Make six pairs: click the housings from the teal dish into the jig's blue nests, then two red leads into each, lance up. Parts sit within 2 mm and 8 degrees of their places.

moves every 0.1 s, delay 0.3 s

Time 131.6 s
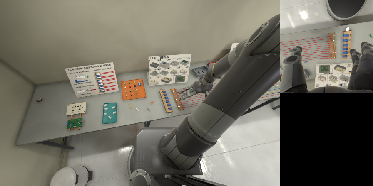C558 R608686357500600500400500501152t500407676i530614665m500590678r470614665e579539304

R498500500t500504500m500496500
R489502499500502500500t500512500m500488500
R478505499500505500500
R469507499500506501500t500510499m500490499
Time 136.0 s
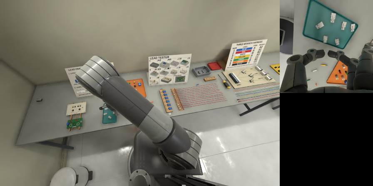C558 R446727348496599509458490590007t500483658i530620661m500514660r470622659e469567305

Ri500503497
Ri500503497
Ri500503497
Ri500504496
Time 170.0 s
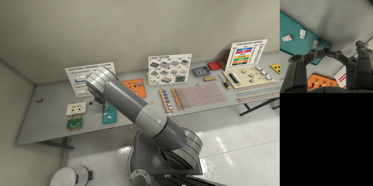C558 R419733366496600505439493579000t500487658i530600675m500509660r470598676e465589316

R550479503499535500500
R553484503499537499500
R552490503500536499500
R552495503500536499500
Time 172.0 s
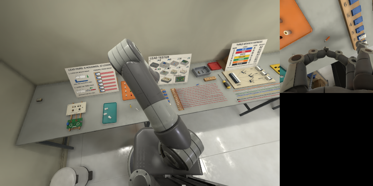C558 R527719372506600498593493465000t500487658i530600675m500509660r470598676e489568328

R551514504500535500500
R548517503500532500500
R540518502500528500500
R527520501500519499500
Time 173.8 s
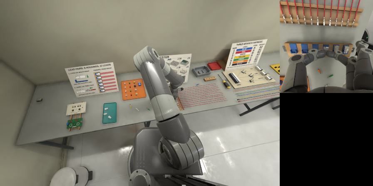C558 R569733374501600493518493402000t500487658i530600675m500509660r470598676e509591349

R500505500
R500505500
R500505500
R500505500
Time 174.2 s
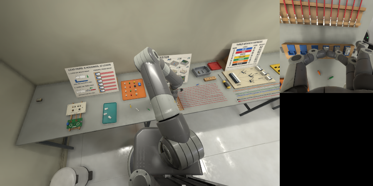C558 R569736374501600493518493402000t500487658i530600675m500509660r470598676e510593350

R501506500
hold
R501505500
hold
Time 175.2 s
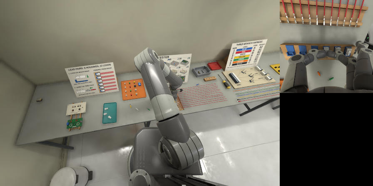C558 R569737374501600493518493402000t500488657i530600675m500510660r470598676e510593350

hold
Rt500504498m500493496
Rt500500499m500499500
Rt500498500m500502500
Rt500497500m500503500
Rt500496500m500504500
Rt500498500i500512493m500504500r500513492
Ri500518488m500502499r500520487
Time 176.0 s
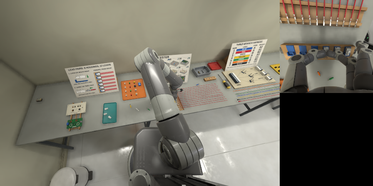C558 R569737374501600493518493402000t500487658i530600675m500510661r470598676e510593350

Ri500517488r500520487
Ri500510492r500515489
Rr500509493
hold
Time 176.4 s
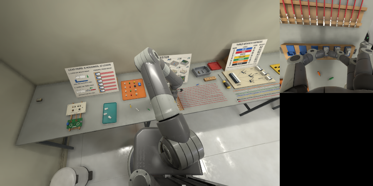C558 R569737374501600493518493402007t500484658i530612667m500514660r470612667e510593350

Ri500506495r500503497
R499494500
R497484499500499500500
R488477496500494500500i500505496
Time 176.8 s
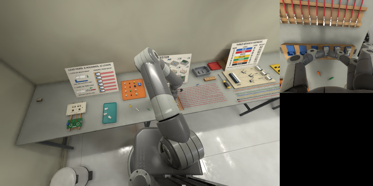C558 R569737374501600493518493402007t500484658i530616664m500514660r470623658e510593350

R474475492500487500500i500505496
R460475488500480499500i500505496
R449476485499475499500i500504496e465469469
R443481483499471500500e466472466
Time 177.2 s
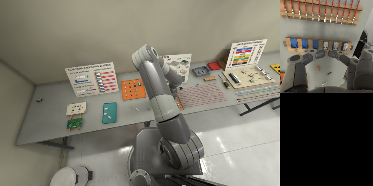C558 R565729373501600494525494403007t500484658i530620662m500514660r470624657e507587348

R440488482499470500500i500503497
R440494482499469500500i500503497
R439498482499469500500
R439500482500469500500
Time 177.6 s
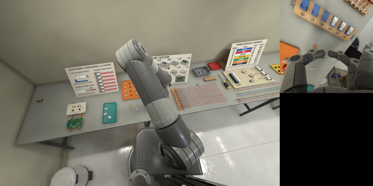C558 R542719366504600495561493421007t500484658i530621660m500514660r470624657e494573335

R439500482500469500500
R439499482499470501500i500503497
R439500481499470501500
R439500482500469500500
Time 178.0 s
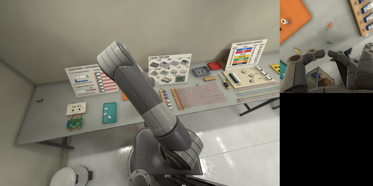C558 R515718358507600498591493460007t500484658i530621661m500514660r470624657e482565320

R439500482500469500500i500503497
R438501482500469500500
R439502482500469501500i500503497
R440505482500469501500i500506494
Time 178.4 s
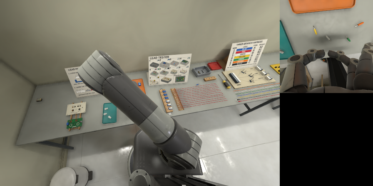C558 R487718350507600501599493507007t500484658i530619662m500514660r470624657e472562306

R441508483500470500500
R442513483500471500500
R447519484500473501500
R456521487500478501500
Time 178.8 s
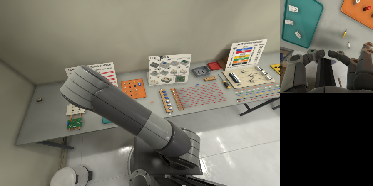C558 R460720342506600504584493553007t500484658i530618663m500514660r470624657e464564293

R468518491500484501500
R481511494500491501500
R493504498500497501500
hold
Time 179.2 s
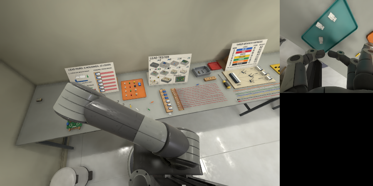C558 R438728336505600506558492581007t500484658i530619662m500514660r470624657e457573286

hold
hold
hold
hold
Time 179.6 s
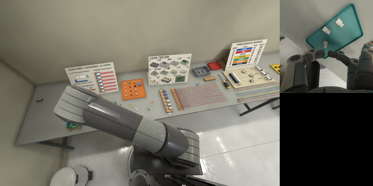C558 R434730335504600506554493584007t500484658i530619662m500514660r470624657e455576286

hold
R498509501
R497519502
R498522503
R498519502
R499514500
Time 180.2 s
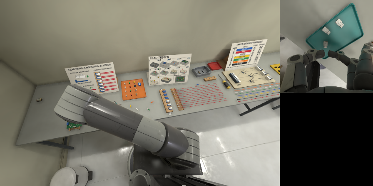C558 R434732335504600506554493584007t500484658i530619662m500514660r470624657e454577287

R499509500
R500504500
hold
hold
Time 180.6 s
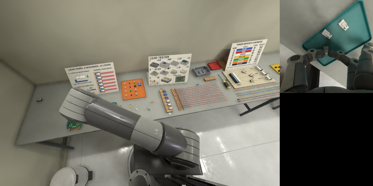C558 R433740336504600506554493584007t500484658i530619662m500514660r470624657e452585289

hold
hold
hold
hold
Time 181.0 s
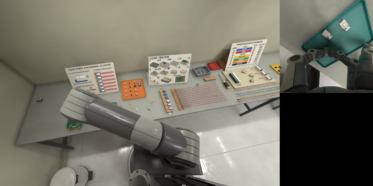C558 R433741336504600506554493584007t500484658i530619662m500514660r470624657e452585290

Rt500505500m500495500
hold
Rm500495500
Rt500504500m500495500
Rt500500499i500505495m500497498
R500501500t500503497i500502498m500493495r500494505
Rt500506495i500498501m500489492r500493506
Ri500495504r500492506
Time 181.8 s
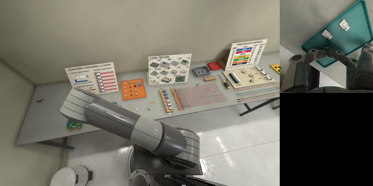C558 R433741336504600506554493584000t500488658i530619662m500510661r470624657e452585290

Ri500495504m500488493r500492506
Ri500497502r500492506
R500497500i500497502r500492505e499499496
R500493500r500492505
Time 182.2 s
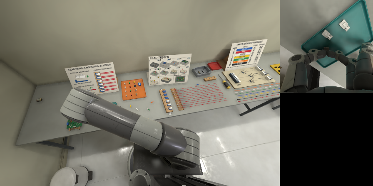C558 R433741336504600506554493584000t500487658i530613667m500510660r470618662e452585290

R500489500i500497502r500492505
R501487500i500497502r500492505
R501490500r500492505
R500495500r500493504
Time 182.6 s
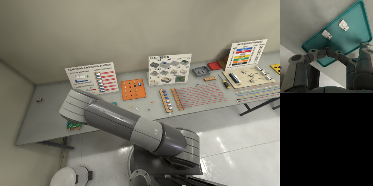C558 R433740336504600506554493584000t500487658i530609669m500510660r470608669e452585289

hold
R500500500
hold
hold
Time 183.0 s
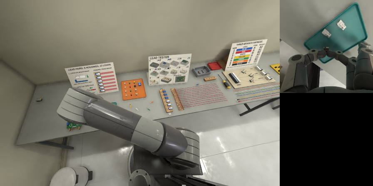C558 R433736336503600506554493584000t500487658i530606671m500510660r470599675e453581288

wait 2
R502490501500501500500
R506480502500503500500
R517476505500508500500
R529476510500515500500
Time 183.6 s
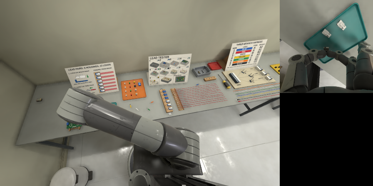C558 R433735336504600506554493584000t500487658i530606671m500510660r470597676e453581287

R541477516499521500500
R550479518499525500500
R555485520500528499500
R556490520500529499500
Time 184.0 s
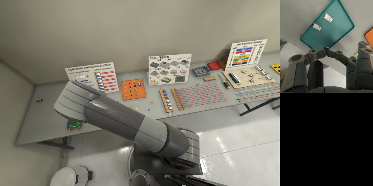C558 R443725340504600506568493573000t500487658i530606671m500510660r470597676e457573287

R557495521500529500500
R558498521500528500500
R559499521499529499500
R557500520499529499500e512505526
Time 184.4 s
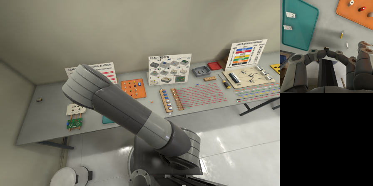C558 R467719348506600503592493537000t500487658i530606671m500510660r470597676e465565295

R557500520500529499500e514506527
R558500521501529499500e516507529
R558500521500529500500e518509530
R558500521500529500500e519511530
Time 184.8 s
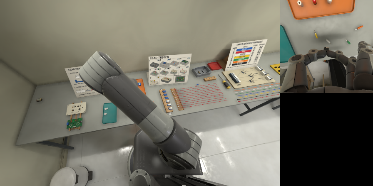C558 R493718357507600499600493493000t500487658i530606671m500510660r470597676e472565307

R558500521500529500500e520513530
R558500521500529500500
R558502520500529500500
R557505521501529499500
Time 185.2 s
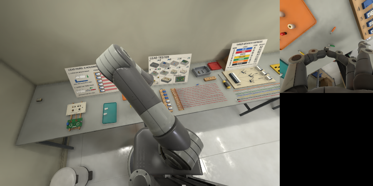C558 R519719366506600496586493449000t500487658i530606671m500510660r470597676e480568321

R556510521501528499500
R555514520500527500500
R550517517500525500500
R542519514501521500500
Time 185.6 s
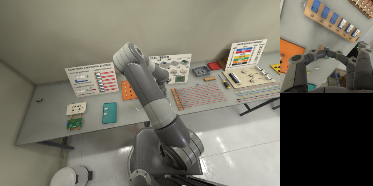C558 R545720375504600494555493417000t500487658i530606671m500510660r470597676e491576335

R527520509501513500500
R514520505501507499500
R504512502
R500503500
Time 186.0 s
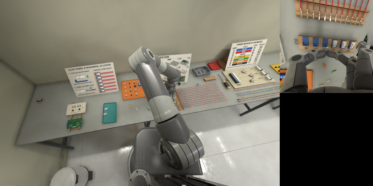C558 R565728382501600493522493403000t500487658i530606671m500510660r470597676e504590347

hold
R500500500
hold
hold
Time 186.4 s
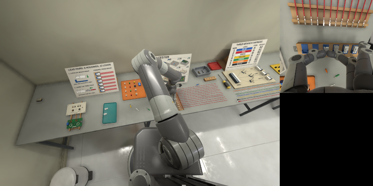C558 R568733383501600493518493402000t500487658i530606671m500510660r470597676e507595350

hold
R500501500
R500503500
R500505500
R500505501
R500505500
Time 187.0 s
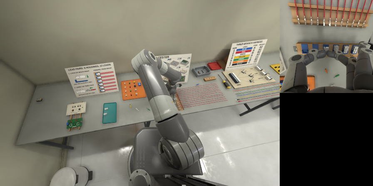C558 R568733383502600493518493402000t500487658i530606671m500510660r470597676e507595350

R500505500
R500505500
R500506500
R499506500
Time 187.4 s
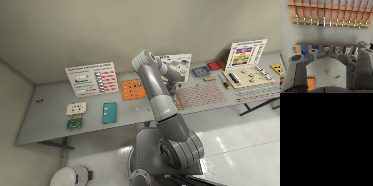C558 R568735383502600493518493402000t500487658i530606671m500510660r470597676e507597350

R500505500
R500505500
R501505501
hold
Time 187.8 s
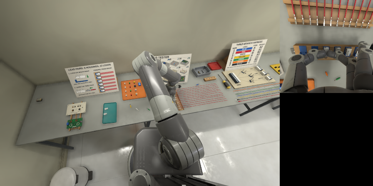C558 R568737383502600493518493402000t500488657i530606671m500510660r470597676e507598351

hold
R501502500
R501499500
R501498501
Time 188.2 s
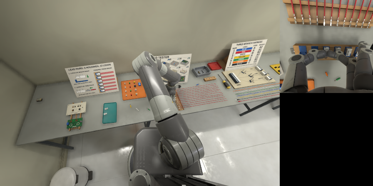C558 R568737384502600494518493402000t500488657i530606671m500511660r470597676e507598351

R501498501
hold
hold
hold
R500500500
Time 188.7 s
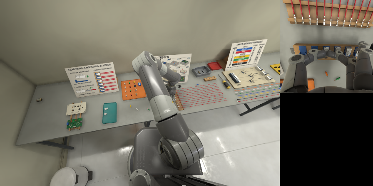C558 R567737383502600493518493402000t500488657i530606671m500510660r470597676e507598351

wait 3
Rt500503498m500492495
Rt500501500m500499500
Rt500499500m500501500
Rt500497500m500503500
Rt500496500m500504500
Rt500497500i500505496r500508496
Ri500510493r500516491
Ri500514489r500516490
Ri500512491r500512491
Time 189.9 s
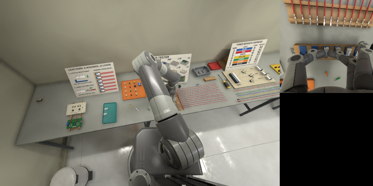C558 R567737383502600493518493402005t500485658i530606671m500513661r470597676e507598351

Ri500505495r500509493
Ri500508493r500511491
Ri500505496r500509493
R500496500
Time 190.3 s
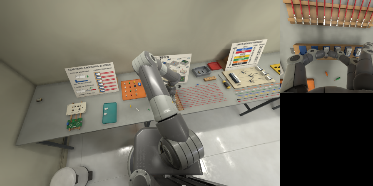C558 R567737383502600493518493402007t500484657i530618663m500514661r470614665e507598351

R498485500500498500500i500503497
R490475499500493500500i500502498
R476473496500484500500
R462474492499475500500
